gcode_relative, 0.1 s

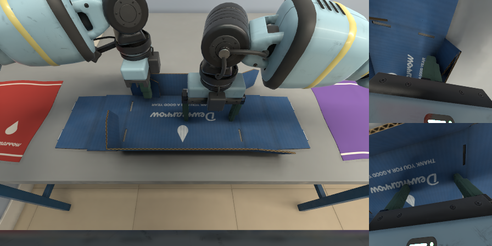R 486 -63 15, 1 0 -100, -1 -100 0, 105. L 549 99 33, -1 -1 -100, 100 0 -1, 0. Base. Head 0 56. Camera 229 0 364, 56 0 -83, 0 -100 0

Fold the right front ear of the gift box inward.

T1 G91 G1 X0.0 Y0.0 Z0.0 A0.0 B0.0 C0.0 S105.3
T2 G91 G1 X-0.6 Y-0.2 Z0.4 A0.0 B0.0 C0.0 S0.2
